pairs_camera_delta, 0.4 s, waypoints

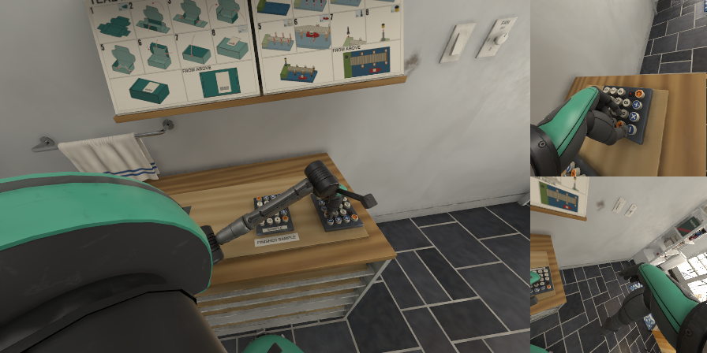R 335 -134 108, 10 75 65, 67 -53 51, 96, tips 15 -12 123, 21 106 124, 4 106 125, -13 107 122, -28 104 102. L 214 112 571, 6 79 61, -65 49 -58, 11, tips 15 -27 124, 16 -65 125, 6 -42 71, -10 -41 65, -22 -40 58. Base. Head 43 34. Camera 1283, -10 -76 -65

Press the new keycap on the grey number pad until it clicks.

R: position x=+1 y=+0 z=+1 | L: position x=+0 y=+15 z=+11 rotation rx=-0.5 ry=-0.3 rz=+0.6 grip=+2 thumb thumb_x=+0 thumb_y=-1 thumb_z=+0 index index_x=-1 index_y=-2 index_z=+0 middle middle_x=+0 middle_y=+0 middle_z=+2 ring ring_x=+0 ring_y=+0 ring_z=+1 little little_x=+1 little_y=+0 little_z=+1 | base forward=+0 left=+0 turn_left=+0.0
